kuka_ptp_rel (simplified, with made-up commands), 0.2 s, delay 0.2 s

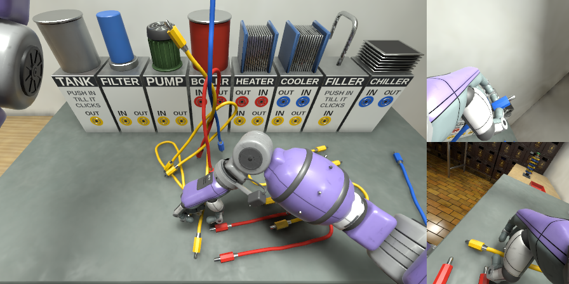R joints 58 26 -55 108 73 -78 -24, 341 31 40, -22 0 -98, 1 100 0, 16, tips 17 25 106, 17 68 107, 6 43 74, -10 40 66. L joints 112 12 -25 82 75 -83 76, 518 -53 609, -16 -90 -41, -99 17 0, 3, tips 19 -33 106, 18 -57 107, 6 -45 63, -10 -43 56. Torso joints 470. Base. Head 0 46. Camera 148 0 510, 69 0 -72, 0 -100 0

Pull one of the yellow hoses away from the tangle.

R: PTP_REL {A1 -2.10, A2 0.30, A3 -1.02, A4 1.24, A5 -1.66, A6 1.22, A7 0.57}
L: PTP_REL {A1 0.01, A2 0.01, A3 0.00, A4 0.10, A5 -0.01, A6 -0.03, A7 0.09}
L: GRIP(0.0)
